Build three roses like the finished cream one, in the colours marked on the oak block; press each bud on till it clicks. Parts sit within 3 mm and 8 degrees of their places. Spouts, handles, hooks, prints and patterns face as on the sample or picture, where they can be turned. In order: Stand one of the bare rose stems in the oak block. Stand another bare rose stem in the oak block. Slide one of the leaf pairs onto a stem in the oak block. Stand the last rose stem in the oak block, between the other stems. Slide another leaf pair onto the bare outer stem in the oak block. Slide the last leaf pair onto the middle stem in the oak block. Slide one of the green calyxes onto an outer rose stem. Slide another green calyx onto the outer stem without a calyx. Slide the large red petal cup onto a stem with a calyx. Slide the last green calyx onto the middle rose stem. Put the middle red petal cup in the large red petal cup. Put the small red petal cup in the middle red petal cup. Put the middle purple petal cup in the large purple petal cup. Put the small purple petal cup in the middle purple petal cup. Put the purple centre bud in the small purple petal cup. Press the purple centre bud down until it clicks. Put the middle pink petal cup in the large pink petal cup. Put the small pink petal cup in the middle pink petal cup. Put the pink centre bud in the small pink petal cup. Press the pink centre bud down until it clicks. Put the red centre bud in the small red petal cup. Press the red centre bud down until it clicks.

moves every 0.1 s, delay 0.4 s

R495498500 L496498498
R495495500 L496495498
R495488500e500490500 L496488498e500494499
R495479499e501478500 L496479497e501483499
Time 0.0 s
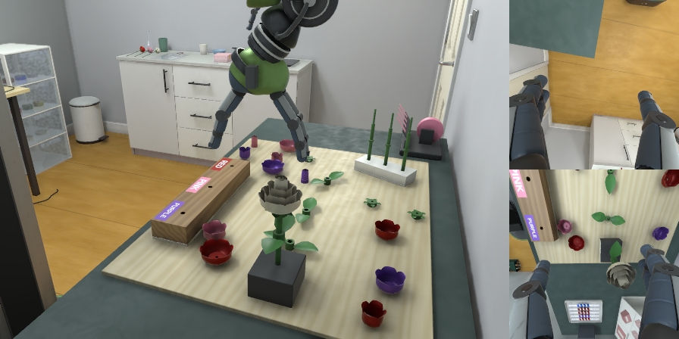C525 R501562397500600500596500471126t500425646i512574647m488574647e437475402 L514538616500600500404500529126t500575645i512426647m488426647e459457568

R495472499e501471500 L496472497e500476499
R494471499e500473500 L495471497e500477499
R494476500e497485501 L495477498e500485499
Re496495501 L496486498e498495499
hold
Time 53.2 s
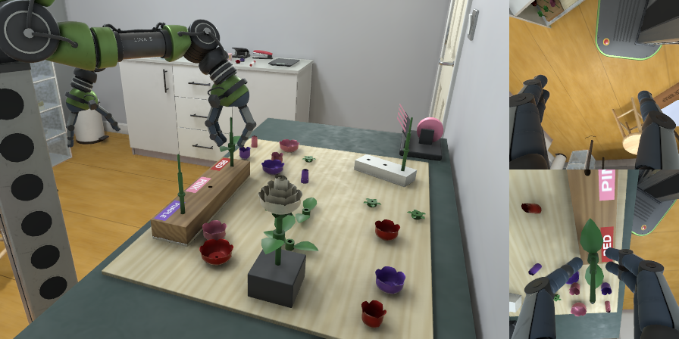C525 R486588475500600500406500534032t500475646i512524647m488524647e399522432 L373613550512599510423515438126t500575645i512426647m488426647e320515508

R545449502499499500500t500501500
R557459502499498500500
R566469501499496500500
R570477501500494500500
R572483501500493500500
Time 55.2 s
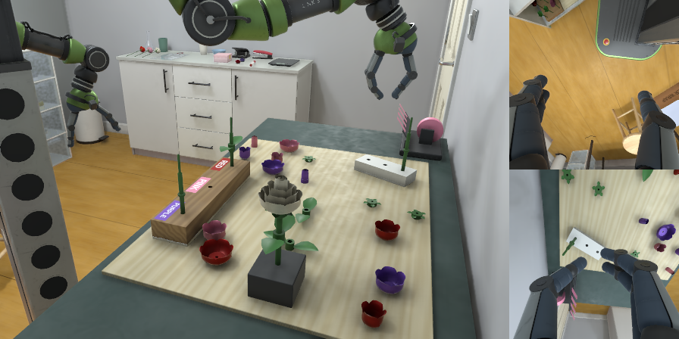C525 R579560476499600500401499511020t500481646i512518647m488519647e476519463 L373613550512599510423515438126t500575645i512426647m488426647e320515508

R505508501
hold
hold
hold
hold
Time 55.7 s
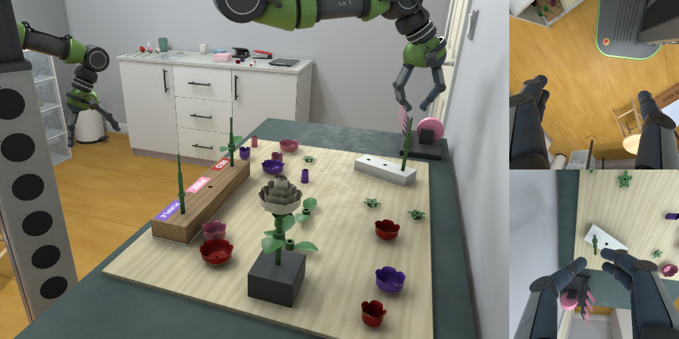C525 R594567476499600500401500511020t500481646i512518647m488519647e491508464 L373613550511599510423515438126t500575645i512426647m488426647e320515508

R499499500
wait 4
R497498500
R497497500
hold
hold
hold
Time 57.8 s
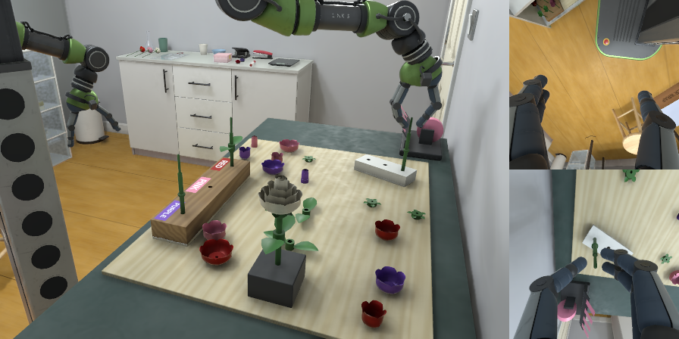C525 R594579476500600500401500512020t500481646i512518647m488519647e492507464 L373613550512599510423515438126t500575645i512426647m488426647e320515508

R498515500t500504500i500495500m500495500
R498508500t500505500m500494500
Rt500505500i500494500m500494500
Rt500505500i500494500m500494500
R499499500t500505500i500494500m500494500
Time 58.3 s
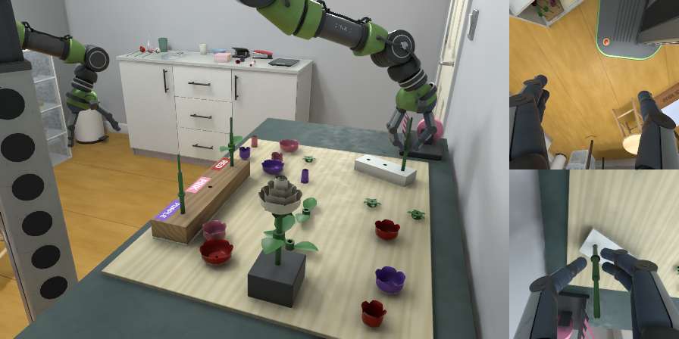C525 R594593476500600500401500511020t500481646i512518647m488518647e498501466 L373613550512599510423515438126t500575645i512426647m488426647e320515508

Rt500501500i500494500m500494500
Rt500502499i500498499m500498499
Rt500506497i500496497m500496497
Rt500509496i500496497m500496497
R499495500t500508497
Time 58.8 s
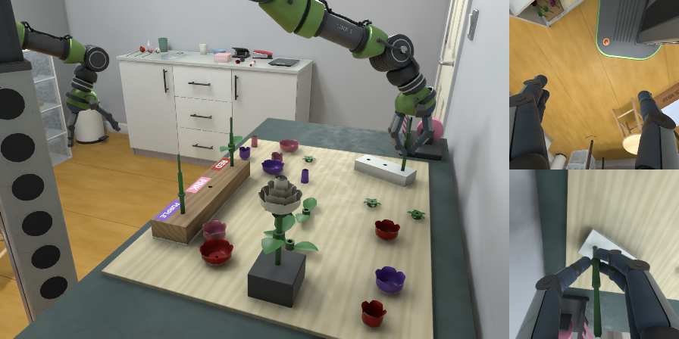C525 R594595476500600500401500511006t500487646i512510648m488511648e500499466 L373613550512599510423515438126t500575645i512426647m488426647e320515508

R499488500m500495498
R497477500t500506498i500495498
R495465501
R483461505500499500500
R465464512500498500500
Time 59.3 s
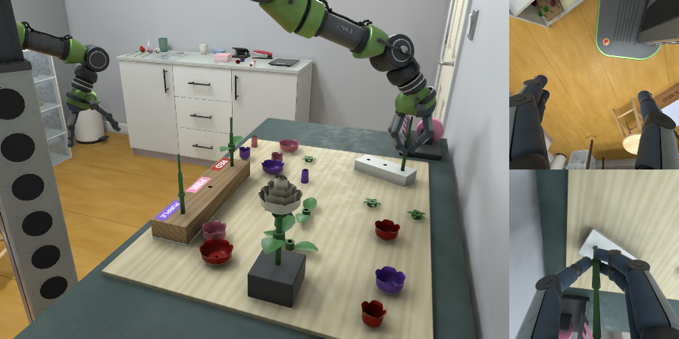C525 R594594476500600500401500511004t500489645i512509646m488510646e500499466 L373613550511599510423515438126t500575645i512426647m488426647e320515508

R447472518
R435479522500497500500
R431484523
R429489524500497501500
R429492524500497501500
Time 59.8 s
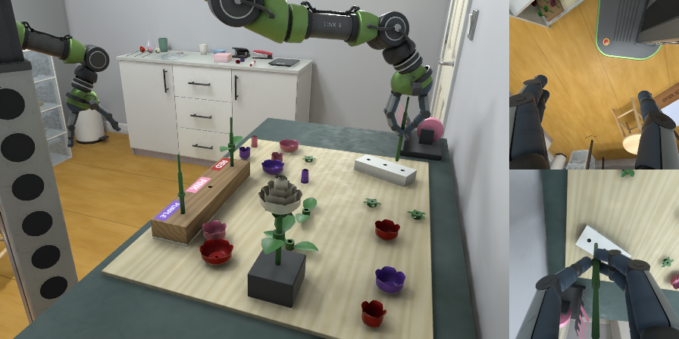C525 R588582478501600500401501510004t500488645i512509646m488510646e489510465 L373613550511599510423515438126t500575645i512426647m488426647e320515508

R429495524
R430497523500498501500
R430499523500498501500
R430501523
R430502523
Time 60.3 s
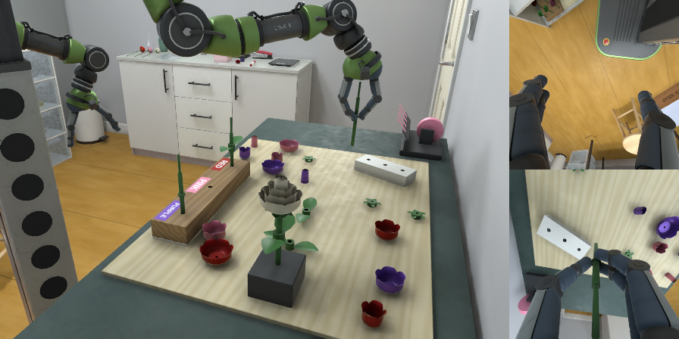C525 R561576488501600500400501507004t500488645i512509646m488510646e463524464 L373613550512599510423515438126t500575645i512426647m488426647e320515508

R431504523
R432506523
R438510521
R446512518
R458514513
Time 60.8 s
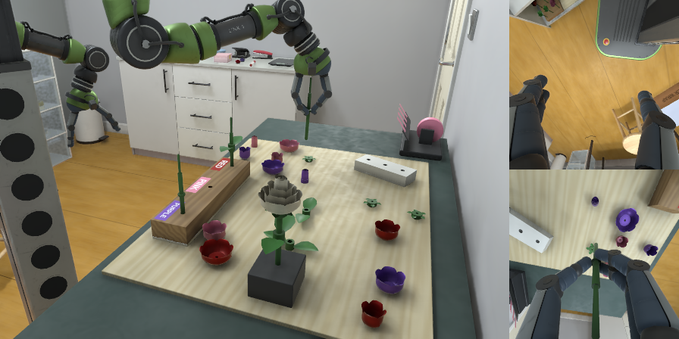C525 R532576498501600499400501505004t500488645i512509646m488510646e441530459 L373613550512599510423515438126t500575645i512426647m488426647e320515508

R472514509
R484513505
hold
hold
hold
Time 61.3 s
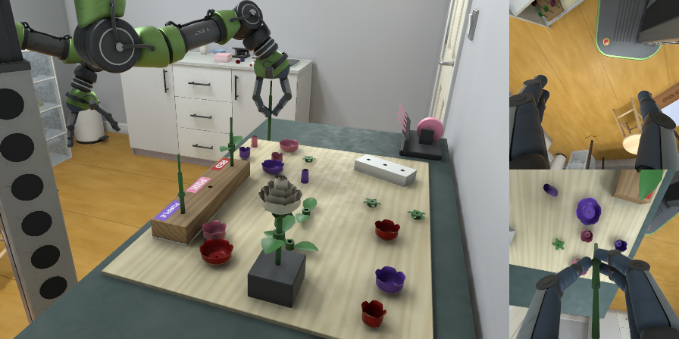C525 R510580506501600499400501505004t500488645i512509646m488510646e427530452 L373613550512599510423515438126t500575645i512426647m488426647e320515508

hold
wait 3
R501500500
hold
hold
hold
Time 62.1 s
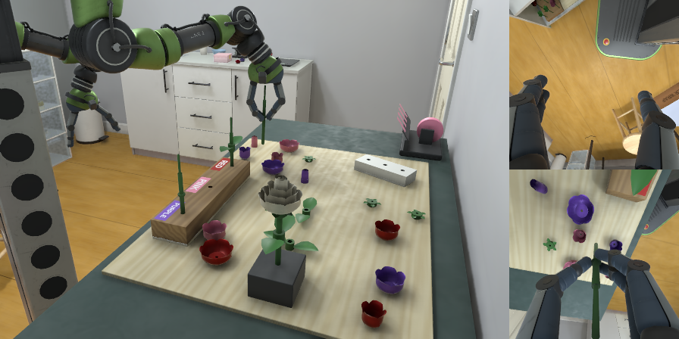C525 R507583507500600500400500505004t500488645i512509646m488510646e426530450 L373613550512599510423515438126t500575645i512426647m488426647e320515508

hold
B500500494
B500500483
B500500470
B500500458
B500500448
B500500439
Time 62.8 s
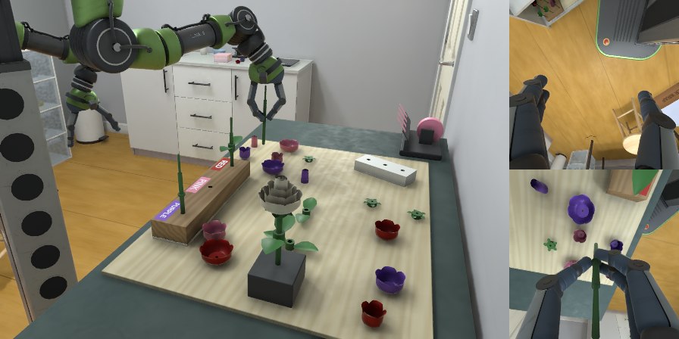C525 R507583506500600500400500505004t500488645i512509646m488510646e426530450 L373613550512599510423515438126t500575645i512426647m488426647e320515508

B500500432
B500500427
B500500424
B500500423
B500500423
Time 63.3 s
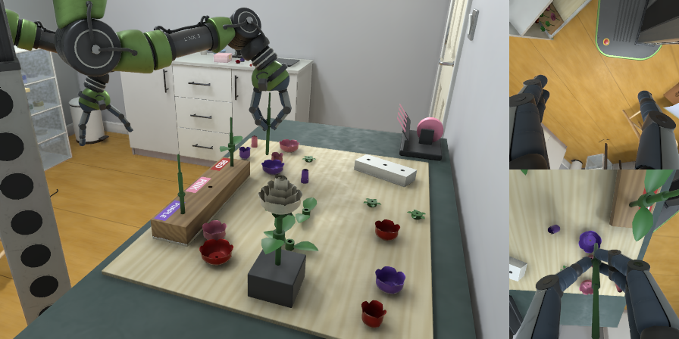C525 R509583485500600500402500522004t500488645i512509646m488510646e420530443 L384613550513599508414515452126t500575645i512426647m488426647e325515518

B500500427
B500500432
B500500439
B500500448
B500500458
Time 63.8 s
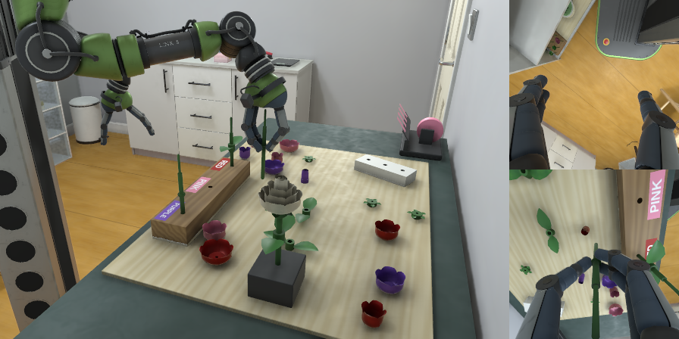C525 R504583449500600500412500548004t500488645i512509646m488510646e406530434 L402613546515599504404515478126t500575645i512426647m488426647e337515532

B500500470
B500500482
hold
hold
hold
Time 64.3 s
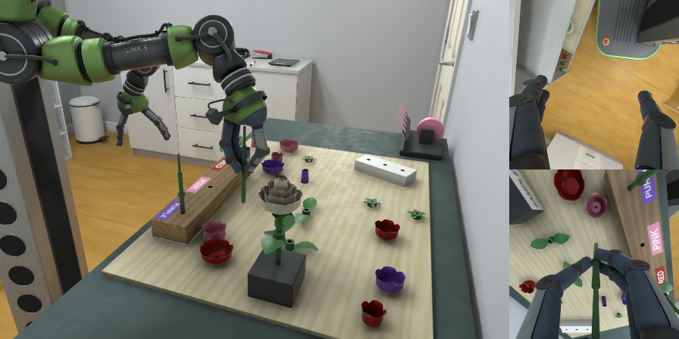C525 R494583423500600500425500566004t500488645i512509646m488510646e395530429 L415613540515599501401515499126t500575645i512426647m488426647e348515540

hold
hold
R497497504
R494495509
R488493520
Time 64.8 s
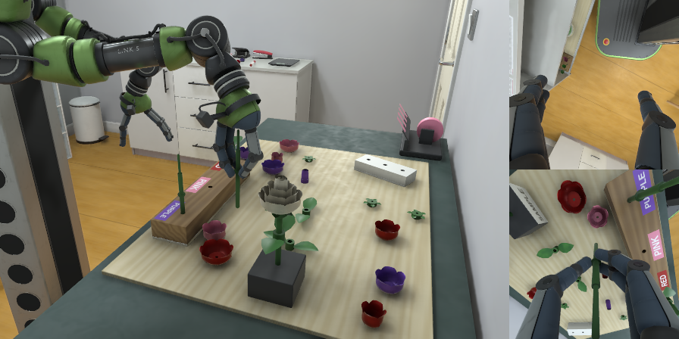C525 R492583420500600500427500568004t500488645i512509646m488510646e393530429 L417613539515599500401515502126t500575645i512426647m488426647e349515541

R482492530500499500500
R475493542
R470494549501498500500
R471496549
R473497544501498500500
R480498533
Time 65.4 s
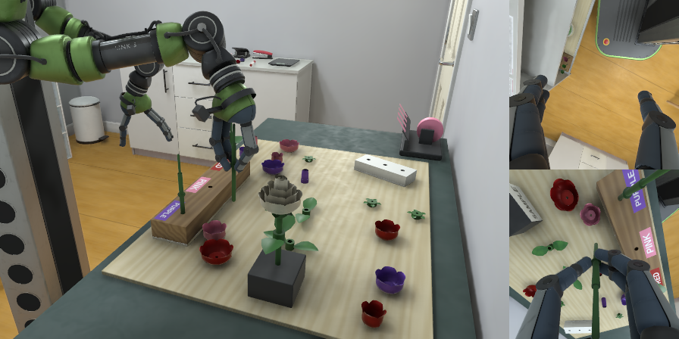C525 R489581425500600500427500568004t500488645i512509646m488510646e391530428 L417613539515599500401515502126t500575645i512426647m488426647e349515541

R486499523
R492499513
hold
hold
hold
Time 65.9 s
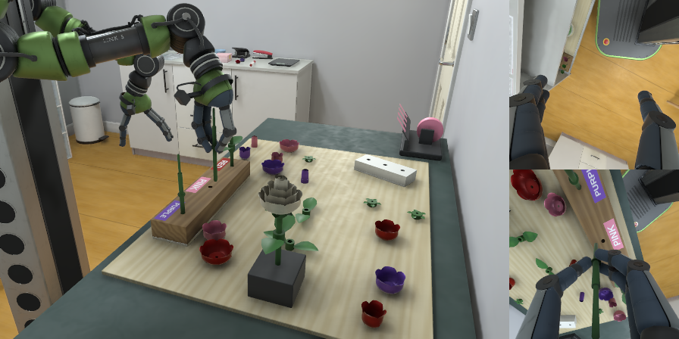C525 R478580444500600500425501566004t500488645i512509646m488510646e385529423 L417613539515599500401515502126t500575645i512426647m488426647e349515541

R500500500
hold
hold
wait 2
R499503498
R498506496
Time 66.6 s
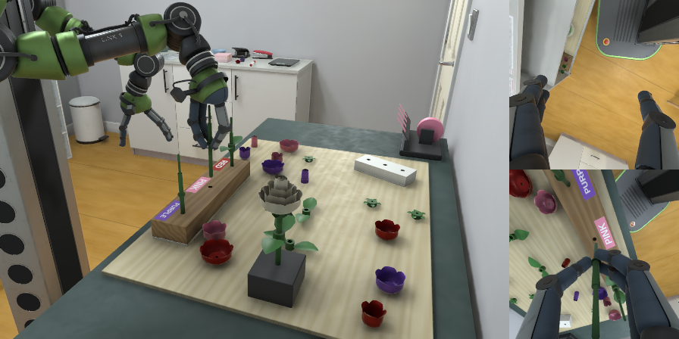C525 R476580447500600500425500566004t500488645i512509646m488510646e385529422 L417613539515599500401515502126t500575645i512426647m488426647e349515541

R498509495
R498510495
R498510496
R499509498
R499508499
R500507500
hold
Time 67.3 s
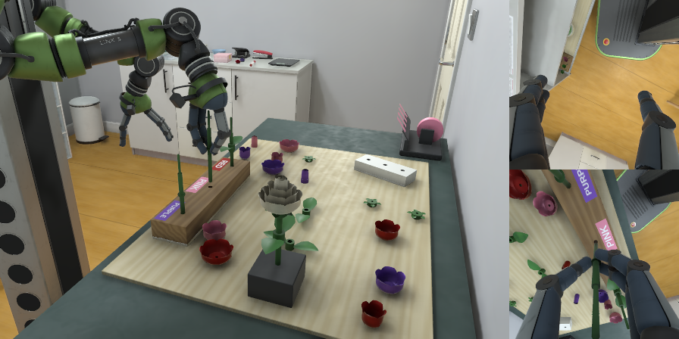C525 R476582445500600500425500566004t500488645i512509646m488510646e384529422 L417613539515599500401515502126t500575645i512426647m488426647e349515541

hold
hold
hold
R500504501
R500509502
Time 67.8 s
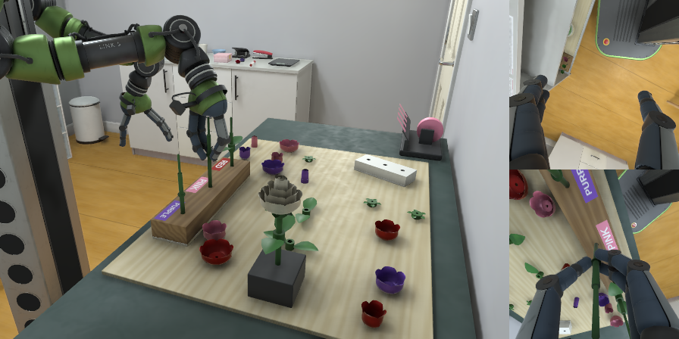C525 R476585445500600500425500566004t500488645i512509646m488510646e384529422 L417613539515599500401515502126t500575645i512426647m488426647e349515541

R500516502
R500520501
R500520500
R499516500
R500510500
hold
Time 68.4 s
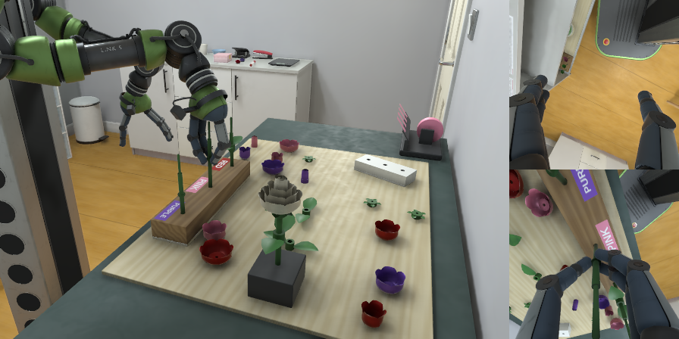C525 R476589446500600500425500566004t500488645i512509646m488510646e384529422 L417613539515599500401515502126t500575645i512426647m488426647e349515541

hold
hold
hold
Rt500503499i500498499m500497499
Rt500501500i500499500m500499500
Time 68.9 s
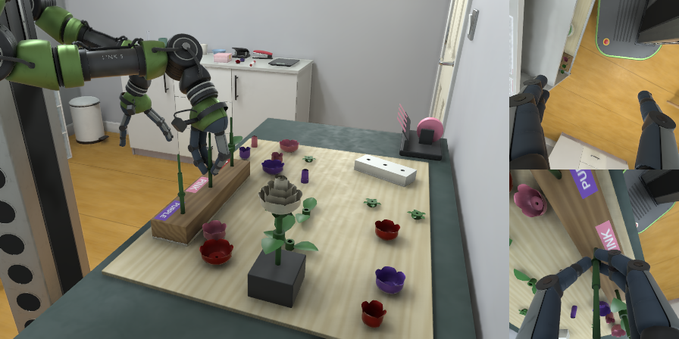C525 R476594446500600500425500566004t500488645i512509646m488510646e384529422 L417613539515599500401515502126t500575645i512426647m488426647e349515541

Rt500498500i500502500m500502500
R499500500t500497500i500503500m500503500
Rt500496500i500504500m500504500
Rt500494500i500507500m500507500
Ri500508500m500507500
Ri500507500m500507500
Ri500503500m500502500
Ri500499500
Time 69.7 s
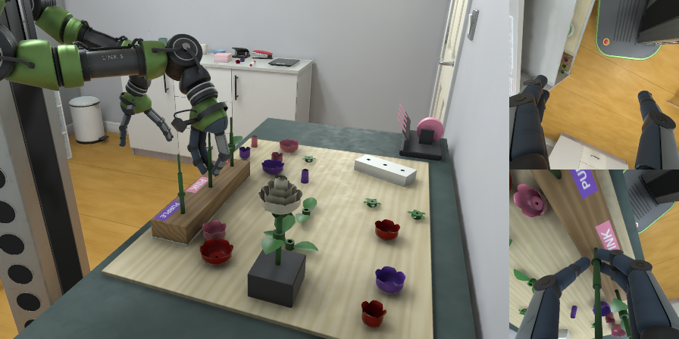C525 R476594446500600500425500566010t500485645i512512647m488513647e384529422 L417613539515599500401515502126t500575645i512426647m488426647e349515541

Rt500496500i500502500m500502500
R499499501
R499494501500501500500
R499486501500502500500t500499500
R499475500500506500500
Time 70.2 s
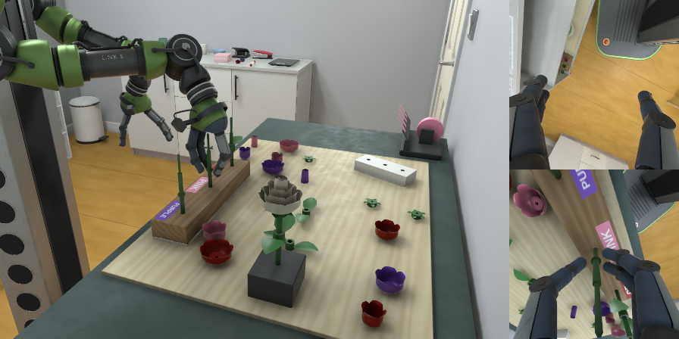C525 R476594446500600500425500566022t500480645i512520647m488520647e384529422 L417613539515599500401515502126t500575645i512426647m488426647e349515541

R499464500500512500500t500501500
R500455500500518500500i500499500m500499500
R500450500500522500500
R503450497500523501500
R509453490500524501500
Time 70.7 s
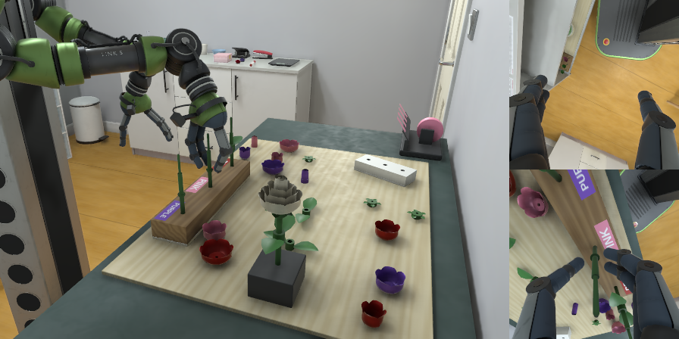C525 R476590446500600500426500568028t500477645i512522647m488522647e384529422 L417613539515599500401515502126t500575645i512426647m488426647e349515541

R517464481500524501500
R525479472499524501500
R530495465499524500500
R533508463499524500500
R532516463500524500500
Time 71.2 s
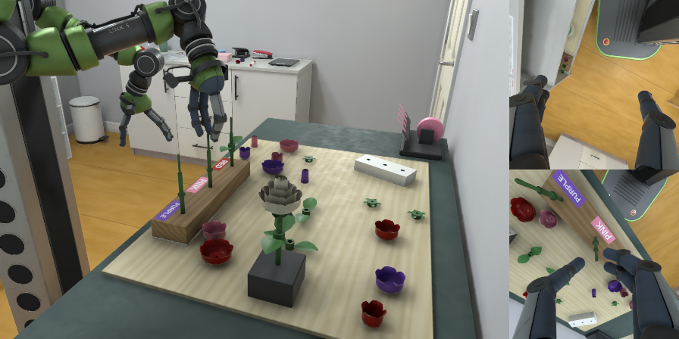C525 R476571445500600500448500586026t500478645i512521647m488521647e390530425 L417613539515599500401515502126t500575645i512426647m488426647e349515541

R532522464500524500500
R530526465500524500500
R529529467499524500500
R527532468499524500500
R526534470499524500500
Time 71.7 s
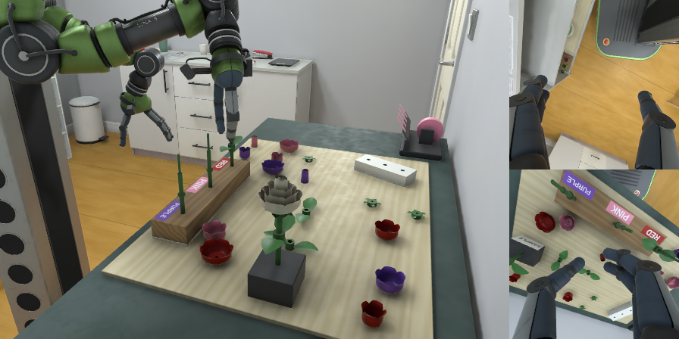C525 R488569432500600500481500598026t500478645i512521647m488521647e403530430 L417613539515599500401515502126t500575645i512426647m488426647e349515541

R524537472499524499500
R522540475499524499500
R518541478500523499500
R514542482500522500500
R510537487500519500500
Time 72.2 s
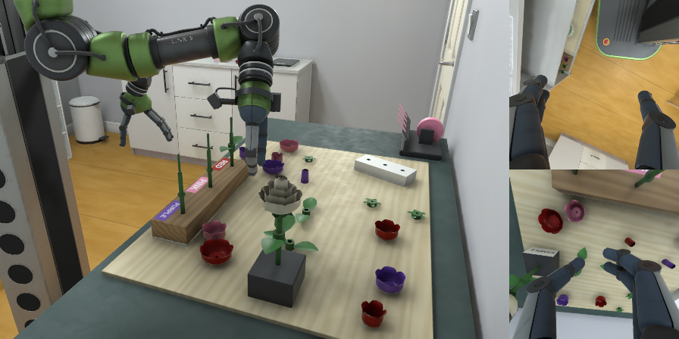C525 R500581418499600500515500599026t500478645i512521647m488521647e417529430 L417613539515599500401515502126t500575645i512426647m488426647e349515541

R506530492500515499500
R502520496500511499500
R500511499
hold
hold
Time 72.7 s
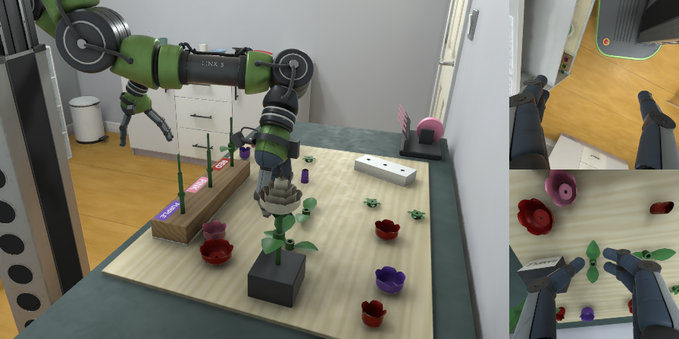C525 R508598410499600500545500589026t500478645i512521647m488521647e432525428 L417613539515599500401515502126t500575645i512426647m488426647e349515541

hold
hold
R499499500
hold
hold
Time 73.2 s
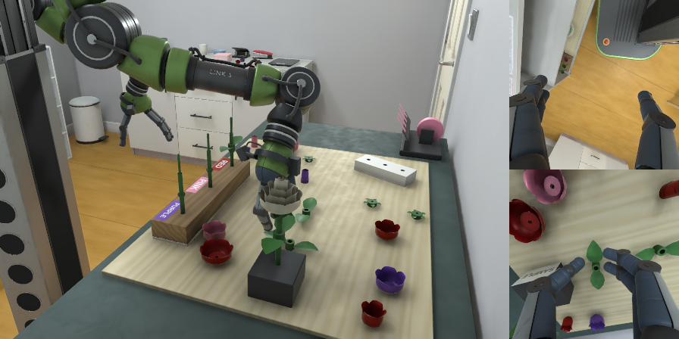C525 R508603409500600500554500584026t500478645i512521647m488521647e435523427 L417613539515599500401515502126t500575645i512426647m488426647e349515541

hold
hold
R498499500
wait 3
R501501499499500499500
R503502498497500497500
R507503495495500493500
R511504493494500490500
R515506490492500486500
R517508490491500485500
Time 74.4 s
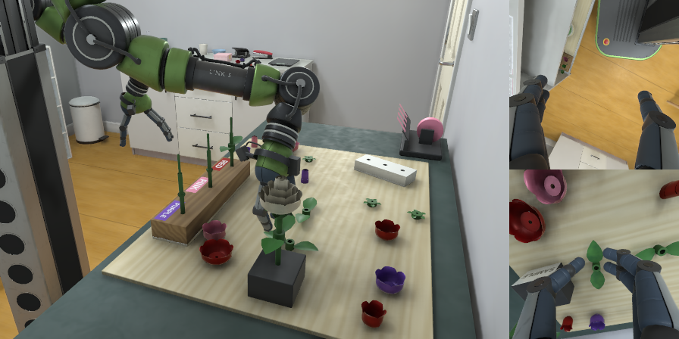C525 R509604409501600500554500584026t500478645i512521647m488521647e435524427 L417613539515599500401515502126t500575645i512426647m488426647e349515541

R512514492493500488500
R507518496
R502518498
R501514500t500504500i500496500m500495500
R499508500t500505500i500495500
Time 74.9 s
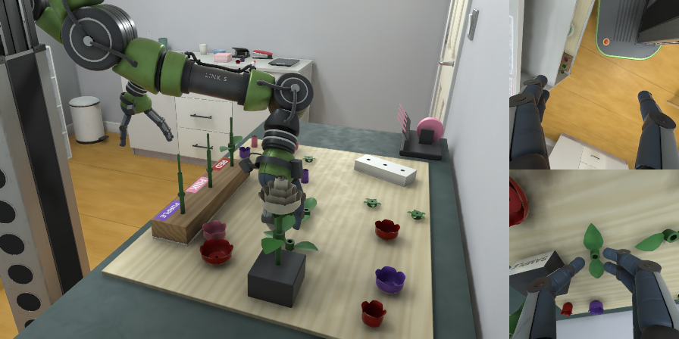C525 R514606405516598490554500584026t500478645i512521647m488521647e433524428 L417613539515599500401515502126t500575645i512426647m488426647e349515541

R499504500t500505500i500495500m500494500
Rt500505500i500495500m500494500
R499500500t500505500i500495500m500494500
Rt500499500i500498500m500494500
Rt500503499i500498499m500498499
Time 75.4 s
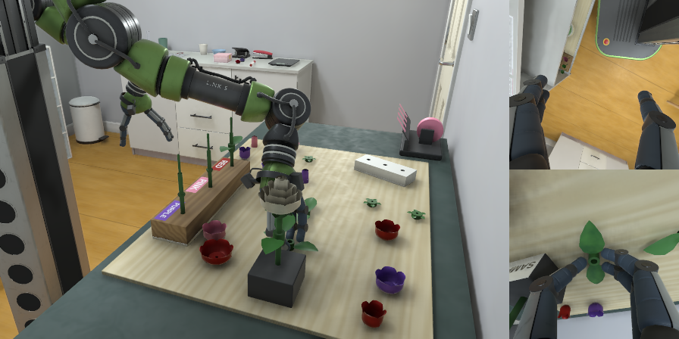C525 R516612404520597488554500584019t500481645i512518647m488517647e435524428 L417613539515599500401515502126t500575645i512426647m488426647e349515541

hold
Rt500505499i500497499m500499499
Rm500498499
hold
R496500502501500502500
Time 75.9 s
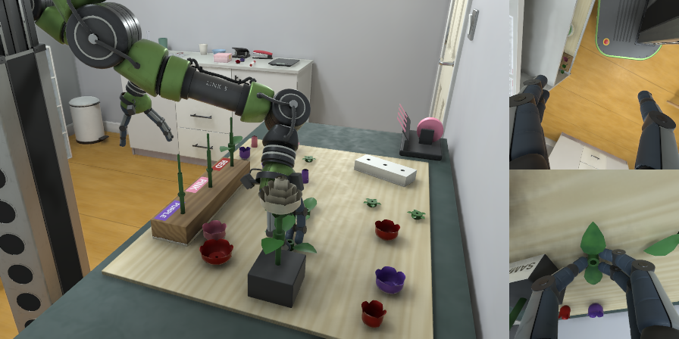C525 R516612404520597488554500584014t500483646i512515647m488513647e435523428 L417613539515599500401515502126t500575645i512426647m488426647e349515541

R493499504502500505500
R490499506504500507500
R489498507505500509500
R488498507506499510500
R487498507507500511500
R488498507506500510500
R489498506505500508500t500503499
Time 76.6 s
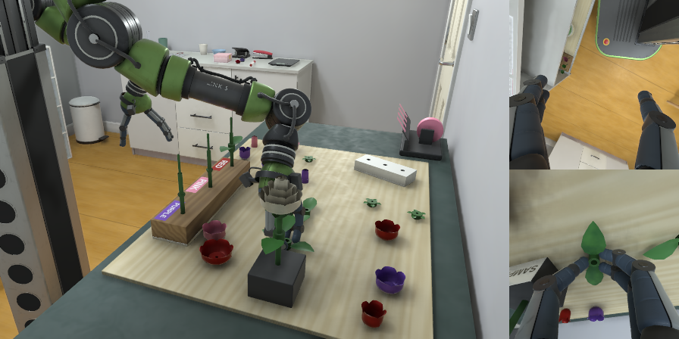C525 R514612405516598490554500584013t500484646i512515647m488513647e436523428 L417613539515599500401515502126t500575645i512426647m488426647e349515541

R492499504504500505500t500501500i500499500m500499500
Rt500499500i500501500m500501500
R498499501501500501500t500498500i500502500m500502500
Rt500496500i500504500m500504500
R499499500t500495500i500505500m500505500
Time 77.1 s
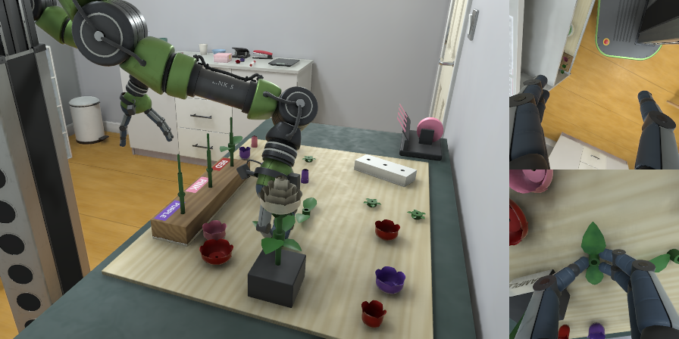C525 R509612408502600498553501585013t500484646i512515647m488513647e438522428 L417613539515599500401515502126t500575645i512426647m488426647e349515541

Rt500495500m500506500
hold
hold
hold
hold
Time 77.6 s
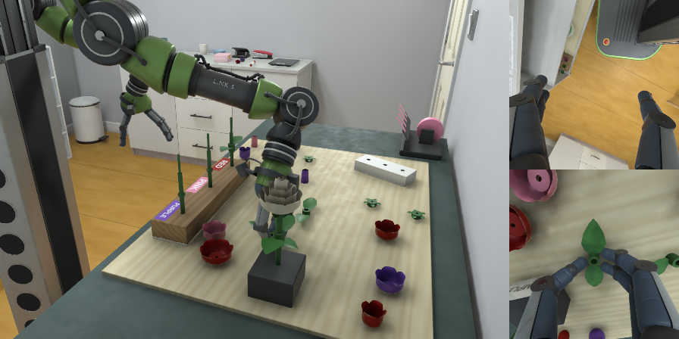C525 R508612409500600500553500585021t500480646i512519647m488517647e438522427 L417613539515599500401515502126t500575645i512426647m488426647e349515541

hold
hold
hold
R499499500500501500500
R499500500500503500500
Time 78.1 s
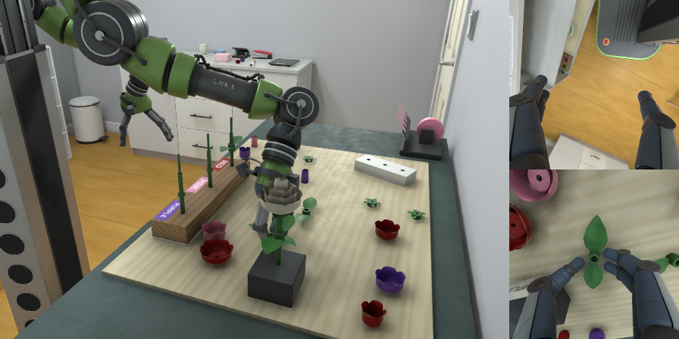C525 R508612409500600500553500585027t500477646i512521647m488521647e438522427 L417613539515599500401515502126t500575645i512426647m488426647e349515541

R498500501500505500500
R498500501500507500500
R497500501500508500500
R497500501500509500500
R497500501500508500500
R498500501t500505500i500495500m500495500
